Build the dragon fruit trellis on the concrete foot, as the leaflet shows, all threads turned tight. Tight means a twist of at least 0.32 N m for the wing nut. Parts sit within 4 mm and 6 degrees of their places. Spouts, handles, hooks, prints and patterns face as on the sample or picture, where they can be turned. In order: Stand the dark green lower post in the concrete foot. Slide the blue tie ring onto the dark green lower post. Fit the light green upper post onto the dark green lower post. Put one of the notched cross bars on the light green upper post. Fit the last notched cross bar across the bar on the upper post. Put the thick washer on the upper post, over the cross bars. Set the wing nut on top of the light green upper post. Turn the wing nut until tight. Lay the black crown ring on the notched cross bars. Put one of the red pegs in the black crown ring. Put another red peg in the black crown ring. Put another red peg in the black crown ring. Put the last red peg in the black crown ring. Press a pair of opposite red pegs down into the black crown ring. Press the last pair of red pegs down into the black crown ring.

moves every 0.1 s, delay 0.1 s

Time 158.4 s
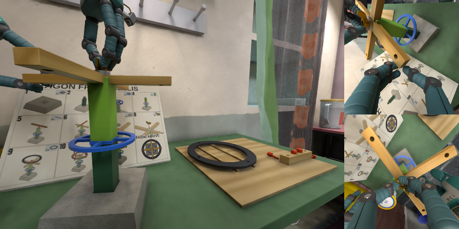C505 R466480315499600500590501457006t500487645i512501644m488517647e541427318 L431490317554575539440566456002t500511645i512493646m488491646e413430222 E460506

R500499500500483500500t500493500i500514501 Li500501499
R500497500500485500500t500495501i500514502m500501500 Li500500499
R500493500500489500500t500498501i500512502m500499500 L500500500i500499500
R500489499 Li500498500
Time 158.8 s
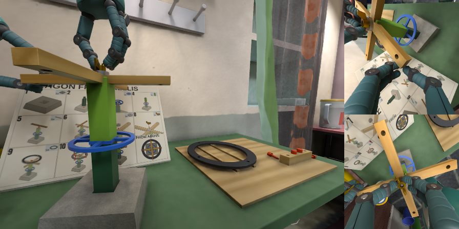C505 R466480315499600499598501480019t500480645i512512645m488521647e541428318 L431490317554575539440566456001t500511645i512494645m488491646e413431222 E460506

R500486499i500504501 Li500498501
Li500498501
R500497500t500499500 Li500498501
R500500500500500500500
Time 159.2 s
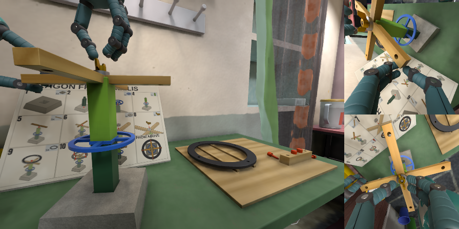C505 R466475315499600499599501484022t500480646i512518646m488519647e541427317 L431490317554575539440566456002t500511645i512492646m488491646e413431222 E460506

hold
R500498500t500496500i500504500m500504500 L500498501
R501489500t500490500i500511500m500510500e500492495 L500491503500501501500
R503482503m500510500e501492495 L500483505500502502500
R513492515e511501503 L500479501501505506500
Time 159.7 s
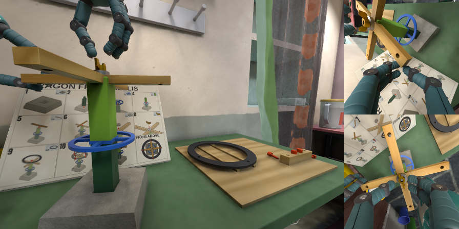C505 R466473315499600499599501484030t500476646i512523646m488523647e541426316 L431488318553575539439566456003t500511645i512491646m488491646e414430222 E460506

R524507529e522507509 L500478495502510510500
R529518536500501500500t500499500e529511511 L499483484502512513500
R529524537 L498489475502513513500
R528526534500501500500 L497490470502513512500
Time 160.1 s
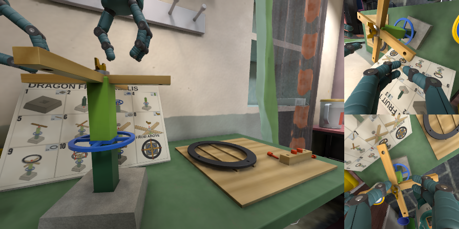C505 R475474326499600499599501484043t500470646i512530646m488530647e549428319 L430479315547581534426558466003t500511645i512491646m488491646e417425221 E460506

R527529532 L497492469501513512500
R526531532501501499500 L499492470500513512500e500484478
R526532532 L499491471500514512500e496489478
R525532531500501500500 L498491471500514511500e498489479
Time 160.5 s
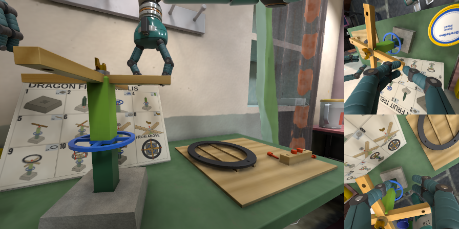C505 R487487340499600499598501483043t500469646i512530646m488530647e560435324 L429476302538588528411543484003t500511645i512491646m488491646e417417211 E460506

R524534530 L498491470499514511500e502487479
R524536530500501500500 L498493470498515511500e497493479
R523533530 L499490471499515511500e496494479
R524535530501501500500 L498492470498515510500
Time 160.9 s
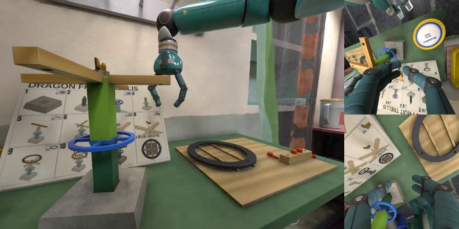C505 R498502353499600499598501482043t500469646i512530646m488530647e567442326 L428472288527594520404527504003t500511645i512491646m488491646e416412202 E460506

R523536528 L498493470497515509500e497496482
R523535529500501500500 L498490471497515510500e495499483
R523535529 L498491471497515509500
R524537529500501500500 L498493470496515509500
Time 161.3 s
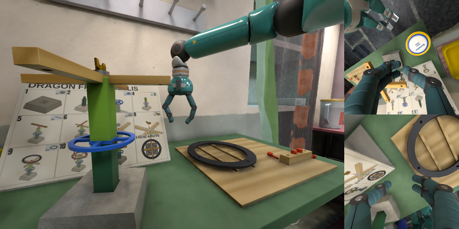C505 R508517366499600499598501480043t500469646i512530646m488530647e571449328 L427468275516598512404513526003t500511645i512491646m488491646e414410193 E460506

R523534528501501500500 L499491470496515509500
R521536525e496514504 L499492472496514508500e495501486
R516536520501501500500 L498493475496513507500e494503488
R509529513 L497495481496510505500
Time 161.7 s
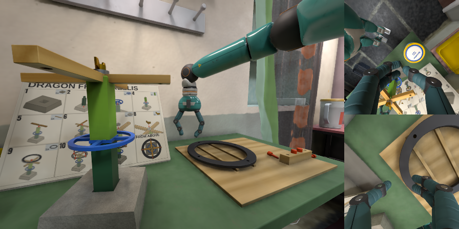C505 R518533378499600499598500479043t500469646i512530646m488530647e571457330 L426464262505600504412502547003t500511645i512491646m488491646e413410185 E460506

R504521505 L499497487497507503500
R501510501 L500498494
R500503500 L500499498499501500500
L500500500
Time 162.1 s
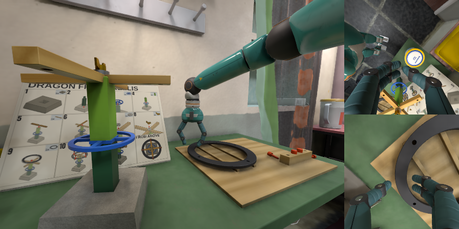C505 R521543382499600499598501479043t500469646i512530646m488530647e570461331 L425463256500600500417500556003t500511645i512491646m488491646e412410182 E460506

hold
hold
hold
R500505500500499499500
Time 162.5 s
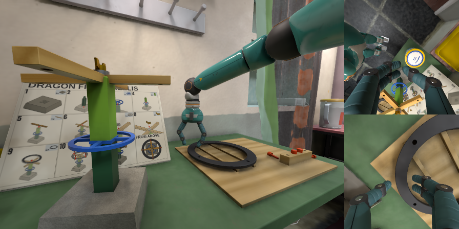C505 R521543382499600499598501479043t500469646i512530646m488530647e570461331 L425463256500600500417500556003t500511645i512491646m488491646e412410182 E460506

R500511501500498498500
R500514501
R500512501
R501507500
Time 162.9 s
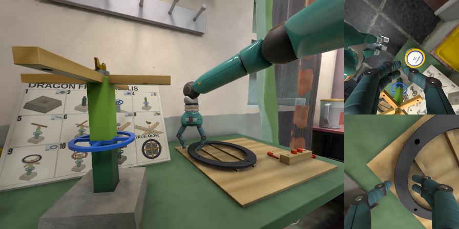C505 R521548382501600499598499480043t500469646i512530646m488530647e568463331 L425463256500600500417500556003t500511645i512491646m488491646e412410182 E460506

hold
hold
hold
Rt500504500i500496500m500495500
Rt500505500i500495500m500494500
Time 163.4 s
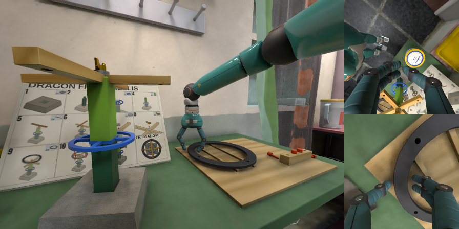C505 R521549382501600499598499480043t500470646i512530646m488530647e568464331 L425463256500600500417500556003t500511645i512491646m488491646e412410182 E460506

Rt500505500
Rt500505500i500496500m500494500
Rt500505500i500496500m500494500
Rt500505500i500496500m500494500
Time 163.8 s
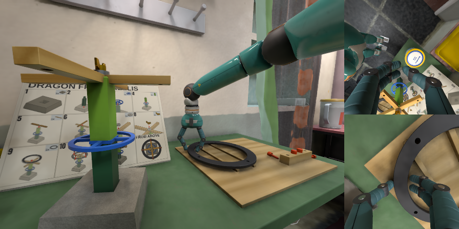C505 R521549382501600499598499480031t500476646i512524646m488523647e568464331 L425463256500600500417500556003t500511645i512491646m488491646e412410182 E460506

Rt500505500i500496500m500494500
Rt500500499i500496500m500499499
Rt500500499i500496500
Rt500508498i500497499m500493498
Rt500520493i500489496m500485495
Rt500530486i500481492m500477491
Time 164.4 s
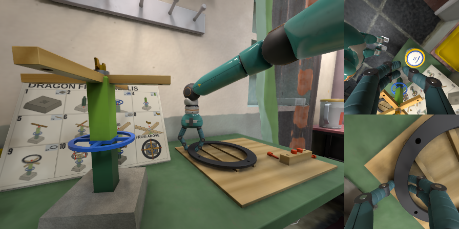C505 R521549382501600499598499480024t500478646i512520646m488520647e568464331 L425463256500600500417500556003t500511645i512491646m488491646e412410182 E460506

Rt500531484i500478490m500474489
Ri500478491
Rt500529485
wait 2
R500491500
R500483500
R500478500
